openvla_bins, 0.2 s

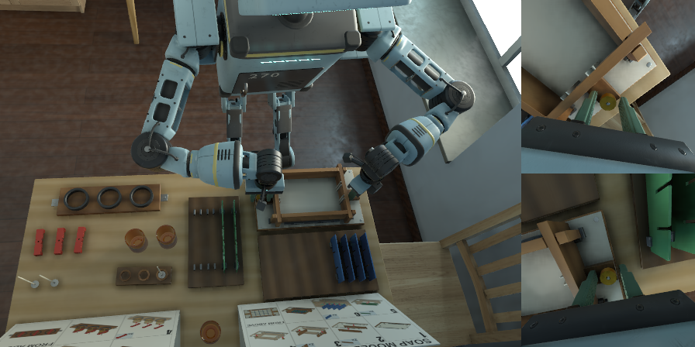R 0 75 1173, -11 46 88, -99 1 -13, 40. L 312 61 1217, -11 45 88, 77 -53 37, 40. Base. Camera 1914, 11 -45 -88

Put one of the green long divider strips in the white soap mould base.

129 122 116 128 128 128 93 129 121 115 128 128 127 92 128 128 128
